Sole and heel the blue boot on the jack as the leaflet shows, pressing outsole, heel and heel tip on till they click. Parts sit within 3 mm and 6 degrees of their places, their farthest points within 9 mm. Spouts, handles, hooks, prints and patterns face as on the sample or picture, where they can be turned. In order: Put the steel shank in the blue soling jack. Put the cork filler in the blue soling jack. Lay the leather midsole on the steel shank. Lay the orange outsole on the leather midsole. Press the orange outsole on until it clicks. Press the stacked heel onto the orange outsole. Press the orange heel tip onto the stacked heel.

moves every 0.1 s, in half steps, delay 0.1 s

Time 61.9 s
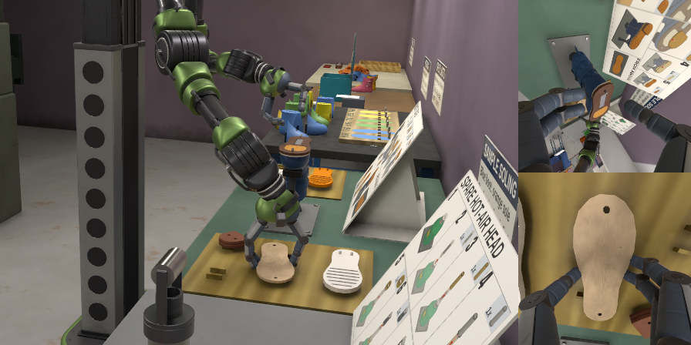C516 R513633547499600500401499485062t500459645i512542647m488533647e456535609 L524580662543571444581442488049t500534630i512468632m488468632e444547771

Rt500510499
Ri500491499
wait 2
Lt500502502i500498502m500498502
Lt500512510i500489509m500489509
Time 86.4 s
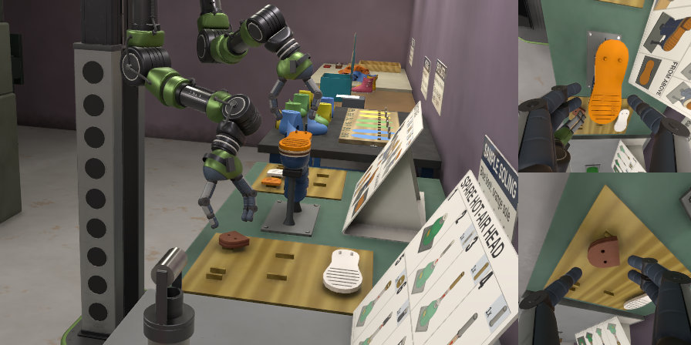C516 R489622573519595477584496554065t500458645i512541647m488541647e428549652 L525572637509598485598489484066t500542646i512459647m488459647e468539721

R506518492534488528500 L482500577464502473500
R504518495527490523500 L477504593466502474500
R503518497522492519500 L473510606472502475500
R500522500 L471518621482502481500
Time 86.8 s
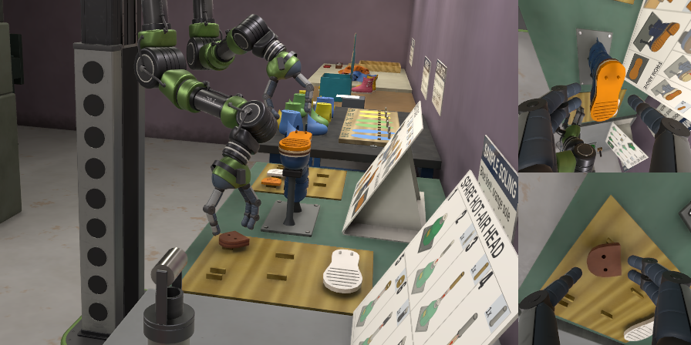C516 R490625572505600496581498559065t500458645i512541647m488541647e438548642 L522572650523591465595471487066t500542646i512459647m488459647e458547744

R500526500 L471524627491502485500
R497524501501498503500 L473534628495500487500
R500520500t500504500i500496500m500496500 L474546624494498484500
Rt500505500i500495500m500495500 L477562617486496477500
